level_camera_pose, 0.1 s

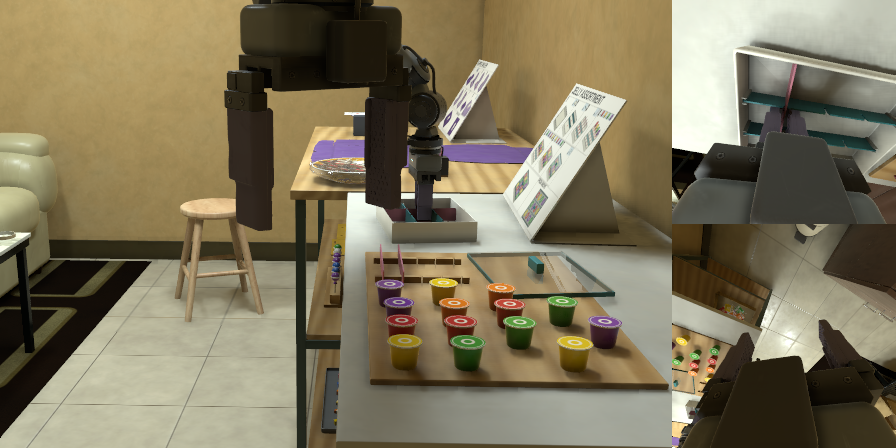R -8 111 520, 0 100 0, -80 0 -60, 94. L 179 367 1589, 0 100 0, 8 0 -100, 14. Base. Camera 389, 0 24 97, 100 -1 0
R498528380500600500420500440094 L545592647500600500508500400014 B500500500

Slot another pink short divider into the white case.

L545587647500600500508500400014
